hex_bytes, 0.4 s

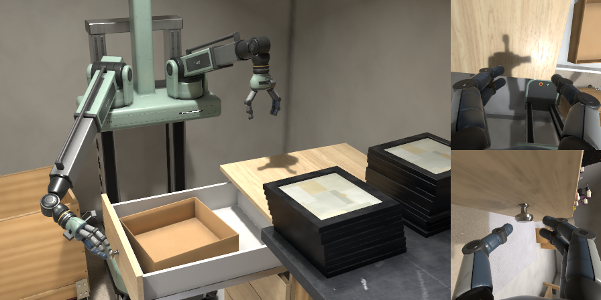R -391 961 1405, 78 41 -48, 18 -87 -45, 46, tips 0 -30 146, 12 35 146, -12 30 147. L 139 640 1811, 7 99 -12, -91 1 -42, 77, tips 0 52 146, 12 -42 147, -12 -42 147. Camera 1023, 0 40 92, 100 0 0

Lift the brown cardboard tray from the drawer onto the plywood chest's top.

915B4A6337E1629AD4AA58008008008007DC80180080080087AA72A208148FA7CD96B80077A80080085B80080085B800
